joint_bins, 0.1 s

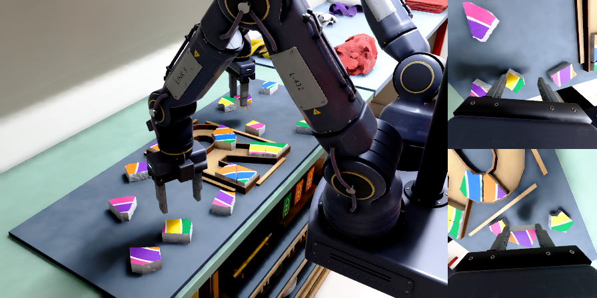R joints 3 44 13 85 -34 59 -33, 538 -177 97, 0 0 -100, 86 -51 0, 55. L joints 6 25 -5 116 -27 40 -15, 397 277 78, 0 -1 -100, -44 -90 1, 67. Torso joints 527. Base. Camera -105 866 675, 47 -71 -52, -83 -55 -1

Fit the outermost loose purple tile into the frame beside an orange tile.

117 137 124 117 132 132 151 118 144 127 130 123 131 129 100 155 128 128 128 128
